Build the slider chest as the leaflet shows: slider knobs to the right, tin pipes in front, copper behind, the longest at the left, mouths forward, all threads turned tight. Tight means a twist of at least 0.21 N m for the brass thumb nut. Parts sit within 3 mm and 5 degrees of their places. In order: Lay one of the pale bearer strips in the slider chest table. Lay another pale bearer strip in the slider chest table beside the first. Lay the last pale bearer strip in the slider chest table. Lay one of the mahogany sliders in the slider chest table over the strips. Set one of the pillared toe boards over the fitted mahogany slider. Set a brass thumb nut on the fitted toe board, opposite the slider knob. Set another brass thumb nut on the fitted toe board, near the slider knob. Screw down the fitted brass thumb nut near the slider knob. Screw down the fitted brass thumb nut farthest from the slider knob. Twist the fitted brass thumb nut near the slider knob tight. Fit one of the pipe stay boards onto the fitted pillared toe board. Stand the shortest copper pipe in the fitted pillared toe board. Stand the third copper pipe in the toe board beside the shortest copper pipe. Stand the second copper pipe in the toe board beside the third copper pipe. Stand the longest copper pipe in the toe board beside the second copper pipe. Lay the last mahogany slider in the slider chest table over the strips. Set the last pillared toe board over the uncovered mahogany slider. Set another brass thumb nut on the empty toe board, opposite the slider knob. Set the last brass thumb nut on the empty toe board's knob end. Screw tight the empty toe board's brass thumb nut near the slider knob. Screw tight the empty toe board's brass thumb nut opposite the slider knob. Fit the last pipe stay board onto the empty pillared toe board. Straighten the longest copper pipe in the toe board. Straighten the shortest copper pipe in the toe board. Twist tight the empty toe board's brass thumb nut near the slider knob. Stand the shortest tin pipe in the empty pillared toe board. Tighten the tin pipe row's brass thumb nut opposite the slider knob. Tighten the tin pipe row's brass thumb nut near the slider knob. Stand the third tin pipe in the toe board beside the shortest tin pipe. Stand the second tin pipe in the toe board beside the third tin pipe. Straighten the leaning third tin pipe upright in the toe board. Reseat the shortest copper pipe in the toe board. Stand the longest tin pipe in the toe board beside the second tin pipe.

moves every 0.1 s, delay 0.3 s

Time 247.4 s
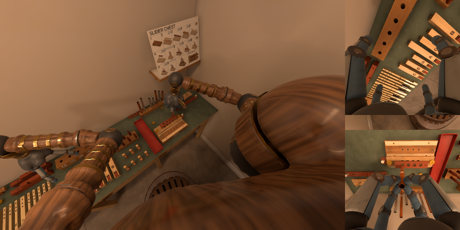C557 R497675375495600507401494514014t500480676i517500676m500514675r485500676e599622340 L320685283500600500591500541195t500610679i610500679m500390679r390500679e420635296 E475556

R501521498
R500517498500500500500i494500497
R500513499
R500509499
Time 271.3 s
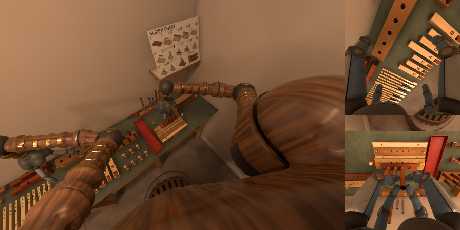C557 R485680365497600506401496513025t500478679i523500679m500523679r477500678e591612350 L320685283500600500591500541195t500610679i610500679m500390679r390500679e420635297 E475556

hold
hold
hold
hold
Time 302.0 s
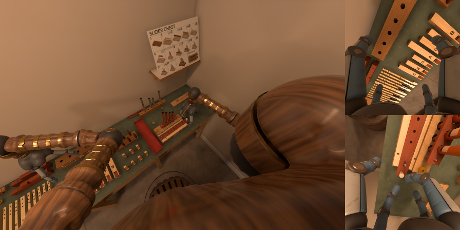C557 R529709380495600503486496599136t500409680i522500679m500564685r477500678e609644306 L319685283500600500591500541195t500610679i610500679m500390679r390500679e420635297 E475556

R499499500500499500500m500513497
R499500507501493500500m500513497
R500501515503486501500m500513497
R500502519505482501500m500512497
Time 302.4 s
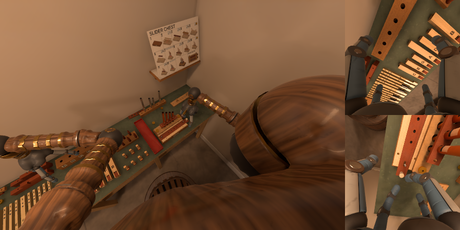C557 R529709380495600503486496599155t500404679i522500679m500578684r477500679e609644306 L319685283500600500591500541195t500610679i610500679m500390679r390500679e420635297 E475556

R499502519505481502500
R499502518505482501500
R499501518505482501500
R499501519505482501500
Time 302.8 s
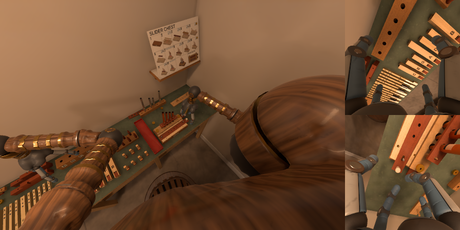C557 R528710387493600507465491593171t500404679i522500679m500595680r477500678e610641310 L319685283500600500591500541195t500610679i610500679m500390679r390500679e420635297 E475556

R499502519506482501500e502487514
R499502519506482500500
R499501518506482500500
R499501518506483500500
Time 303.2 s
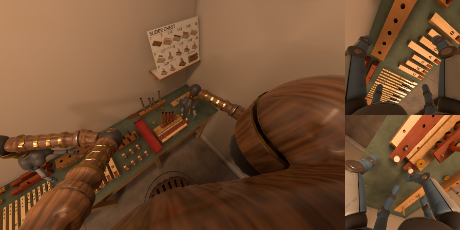C557 R528711396489599511441485579174t500404679i522500679m500597679r477500678e611636316 L319685283500600500591500541195t500610679i610500679m500390679r390500679e420635297 E475556

R499501518506483500500
R500501519506482500500
R500502519507483499500
R499502519507483499500
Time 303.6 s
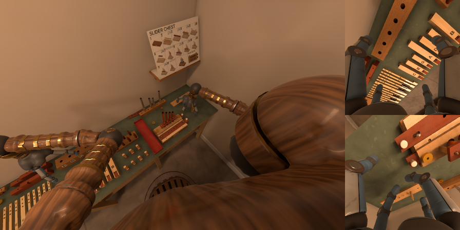C557 R528713404486598516422479558174t500404679i522500679m500597679r477500678e612630321 L319685283500600500591500541195t500610679i610500679m500390679r390500679e420635297 E475556

R499501518507483499500
R500501518507483499500e497489512
R499502518507483498500e496489513
R499502519508483498500e495491512
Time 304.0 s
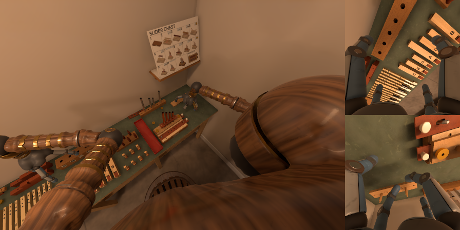C557 R527714414482596520409476533174t500404679i522500679m500597679r477500678e612626325 L319685283500600500591500541195t500610679i610500679m500390679r390500679e420635296 E475556

R499502518508483498500
R499501519508483498500
R499501518508483498500
R500502518508484498500
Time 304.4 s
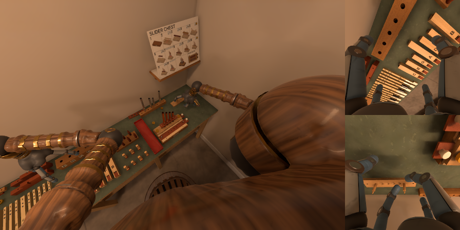C557 R527716423479594526403477505174t500404679i522500679m500597679r477500678e611622330 L319685283500600500591500541195t500610679i610500679m500390679r390500679e420635296 E475556

R499502519508484497500
R499501519509484497500
R499501518509484497500
R500501518509484497500
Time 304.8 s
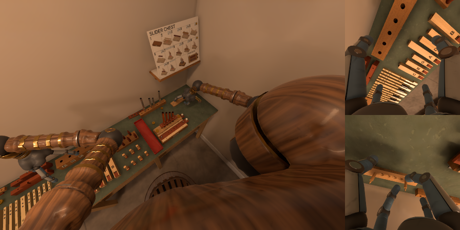C557 R527717432475592530404481477174t500404679i522500679m500597679r477500678e609619334 L319685283500600500591500541195t500610679i610500679m500390679r390500679e420635296 E475556

R500501519510484496500
R500501519510484496500
R499501517509486497500e490495511
R500500510506492498500e493496508
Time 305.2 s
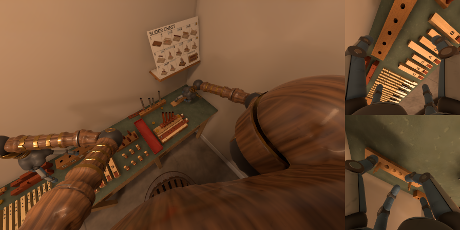C557 R527718441471589535413491452174t500404679i522500679m500597679r477500678e606617337 L319685283500600500591500541195t500610679i610500679m500390679r390500679e420635296 E475556

R499499502502497499500e495500504
hold
hold
hold
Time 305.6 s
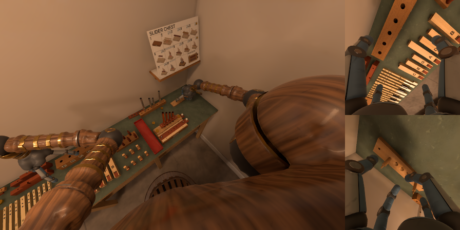C557 R527719447469587539422500437174t500404679i522500679m500597679r477500678e604615341 L319685283500600500591500541195t500610679i610500679m500390679r390500679e420635296 E475556

hold
R496506503
R493513507
R492516508
R493515507
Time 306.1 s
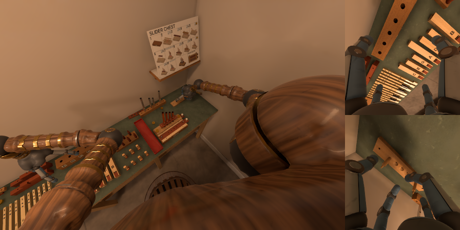C557 R527719447469587539422500437174t500404679i522500679m500597679r477500678e604615341 L319684283500600500591500541195t500610679i610500679m500390679r390500679e420635296 E475556

R494513505
R496509503
R498504501
hold
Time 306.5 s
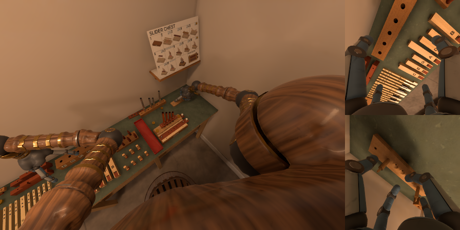C557 R523726451468587538422499437174t500404679i522500679m500597679r477500678e597619343 L320685283500600500591500541195t500610679i610500679m500390679r390500679e420635296 E475556

hold
hold
hold
Rt500512499m500492500
Rm500484502
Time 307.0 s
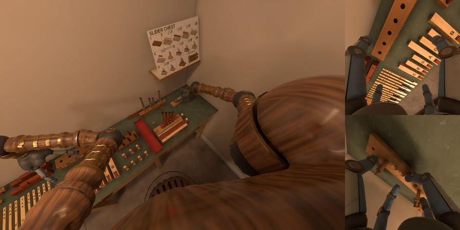C557 R523729452469587539422500437174t500404679i522500679m500597679r477500678e594620344 L320684283500600500591500541195t500610679i610500679m500390679r390500679e420635296 E475556

Rm500484502
Rt500503500m500486501
Rt500503501m500485501
Rm501482501
Rt500504502m501481500
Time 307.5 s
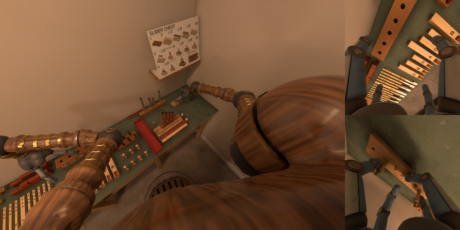C557 R523729452469587539422500437153t500413678i522500679m500587680r477500678e594620344 L320684283500600500591500541195t500610679i610500679m500390679r390500679e420635296 E475556

Rt500506502m501481500
Rt500509502m500481500
Rt500513502m500481500
hold
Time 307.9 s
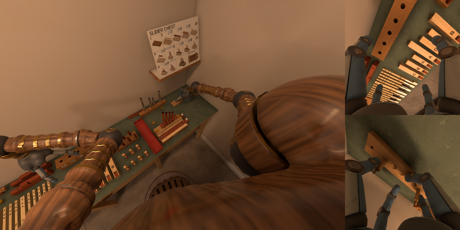C557 R523728452469587539422500437152t500409679i522500679m500581681r477500678e594620344 L320684283500600500591500541195t500610679i610500679m500390679r390500679e420635296 E475556

hold
R499494499
R500488497
R502479492e512489500
R504472483e521486495
R506469470e531487487
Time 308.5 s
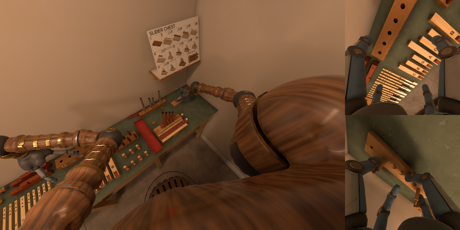C557 R523728452469587539422500437151t500410680i522500679m501580681r477500678e594620344 L320684283500600500591500541195t500610679i610500679m500390679r390500679e420635296 E475556

R509471459e536490480
R511473454e537492475
R511474452499499501500e535492473
R510475451e533492472
